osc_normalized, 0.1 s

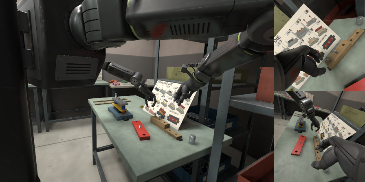R 423 -259 230, -21 31 -93, 82 57 0, 40, tips 12 13 105, 20 65 106, 5 66 106, -8 34 55, -17 33 50. L 583 -8 125, 0 -1 -100, -83 56 0, 23, tips 13 -21 104, 20 -57 105, 6 -57 105, -8 -34 55, -18 -33 50. Base. Camera -130 -477 372, 76 63 -18, 64 -77 4

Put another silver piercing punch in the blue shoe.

[0.000, 0.000, 0.000, 0.000, 0.000, 0.000, 0.00, 0.000, 0.000, 0.000, 0.000, 0.000, 0.000, 0.000, 0.000, 0.000, 0.000, 0.000, 0.000, 0.000, 0.000, 0.000, 0.003, -0.103, -0.014, 0.006, -0.002, 0.000, 0.41, 0.000, 0.000, 0.000, 0.000, 0.000, 0.000, 0.000, 0.000, 0.000, 0.000, 0.000, 0.000, 0.000, 0.000, 0.000, 0.000, 0.000, 0.000]
